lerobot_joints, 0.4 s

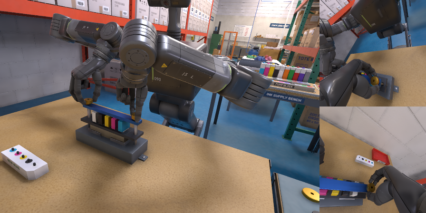R joints 121 31 -94 117 73 -99 106, 486 -104 942, 0 0 -100, 92 -39 0, 22, tips 14 27 124, 24 64 125, 6 64 125, -10 40 66, -21 39 60. L joints 100 25 -72 74 123 -105 -80, 488 84 942, 0 0 -100, 76 65 0, 24, tips 16 -26 124, 24 -65 126, 6 -65 125, -10 -41 66, -21 -39 59. Torso joints 174. Base. Camera 884 333 1161, -84 -38 -38, -44 89 9
{"right_j1.pos": 120.5, "right_j2.pos": 31.3, "right_j3.pos": -94.4, "right_j4.pos": 117.0, "right_j5.pos": 72.6, "right_j6.pos": -98.8, "right_j7.pos": 105.9, "right_grip.pos": 23, "right_thumb_x.pos": 14.1, "right_thumb_y.pos": 26.7, "right_thumb_z.pos": 124.3, "right_index_x.pos": 23.6, "right_index_y.pos": 64.1, "right_index_z.pos": 124.9, "right_middle_x.pos": 6.3, "right_middle_y.pos": 63.9, "right_middle_z.pos": 125.4, "right_ring_x.pos": -9.8, "right_ring_y.pos": 40.2, "right_ring_z.pos": 66.1, "right_little_x.pos": -21.5, "right_little_y.pos": 39.5, "right_little_z.pos": 59.7, "left_j1.pos": 100.4, "left_j2.pos": 24.6, "left_j3.pos": -72.1, "left_j4.pos": 73.6, "left_j5.pos": 123.3, "left_j6.pos": -104.6, "left_j7.pos": -80.4, "left_grip.pos": 25, "left_thumb_x.pos": 15.6, "left_thumb_y.pos": -26.4, "left_thumb_z.pos": 124.5, "left_index_x.pos": 24.1, "left_index_y.pos": -65.1, "left_index_z.pos": 125.6, "left_middle_x.pos": 6.4, "left_middle_y.pos": -65.4, "left_middle_z.pos": 125.3, "left_ring_x.pos": -9.7, "left_ring_y.pos": -40.6, "left_ring_z.pos": 65.6, "left_little_x.pos": -21.4, "left_little_y.pos": -39.2, "left_little_z.pos": 59.4, "t1.pos": 173.8, "forward.pos": 0.0, "left.pos": 0.0, "turn_left.pos": 0.0}

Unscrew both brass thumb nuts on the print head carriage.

{"right_j1.pos": 116.1, "right_j2.pos": 45.9, "right_j3.pos": -90.4, "right_j4.pos": 119.5, "right_j5.pos": 75.9, "right_j6.pos": -70.7, "right_j7.pos": 53.4, "right_grip.pos": 5, "right_thumb_x.pos": 16.9, "right_thumb_y.pos": 50.0, "right_thumb_z.pos": 116.5, "right_index_x.pos": 22.1, "right_index_y.pos": 53.8, "right_index_z.pos": 122.1, "right_middle_x.pos": 6.3, "right_middle_y.pos": 54.0, "right_middle_z.pos": 120.7, "right_ring_x.pos": -9.8, "right_ring_y.pos": 40.1, "right_ring_z.pos": 60.6, "right_little_x.pos": -20.5, "right_little_y.pos": 40.0, "right_little_z.pos": 55.9, "left_j1.pos": 100.8, "left_j2.pos": 39.6, "left_j3.pos": -74.1, "left_j4.pos": 95.2, "left_j5.pos": 113.1, "left_j6.pos": -75.8, "left_j7.pos": -35.1, "left_grip.pos": 5, "left_thumb_x.pos": 17.2, "left_thumb_y.pos": -50.1, "left_thumb_z.pos": 117.3, "left_index_x.pos": 22.1, "left_index_y.pos": -55.5, "left_index_z.pos": 121.9, "left_middle_x.pos": 5.5, "left_middle_y.pos": -52.9, "left_middle_z.pos": 120.6, "left_ring_x.pos": -9.7, "left_ring_y.pos": -40.6, "left_ring_z.pos": 62.6, "left_little_x.pos": -20.9, "left_little_y.pos": -39.2, "left_little_z.pos": 56.9, "t1.pos": 174.3, "forward.pos": -0.1, "left.pos": -0.1, "turn_left.pos": 0.0}
